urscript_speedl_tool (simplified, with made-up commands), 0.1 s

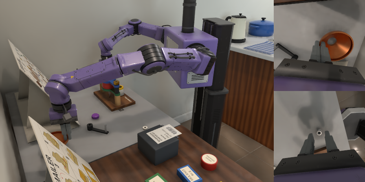R -192 565 1348, 0 100 0, 96 0 29, 33. L -280 543 725, -1 100 0, -96 -1 -29, 5. Base. Camera 613, -1 44 90, 100 2 0

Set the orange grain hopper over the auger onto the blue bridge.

right: speedl(in_tool([0.000, 0.000, 0.000, 0.00, 0.00, 0.00]), a=5)
right: rq_move(164)
left: speedl(in_tool([-0.071, -0.073, -0.186, 0.00, -0.02, 0.53]), a=5)
left: rq_move(255)
set_base([0.000, 0.000, 0.00])
